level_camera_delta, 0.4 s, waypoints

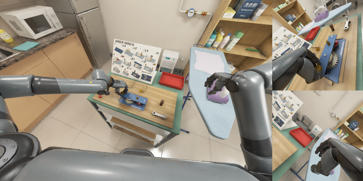R 397 382 307, -1 100 1, 25 0 97, 38, tips 17 19 124, 26 74 125, 6 74 125, -13 40 67. L -102 540 395, -1 100 2, -87 0 -49, 19, tips 17 -29 123, 25 -64 124, 6 -65 124, -13 -40 60. Camera 614, 0 79 61, 100 0 0

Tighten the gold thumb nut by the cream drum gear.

R501500500500500499501t499501500i500500500r500500500 L498502502499559502485t501487496i499507498m500507498r500499497
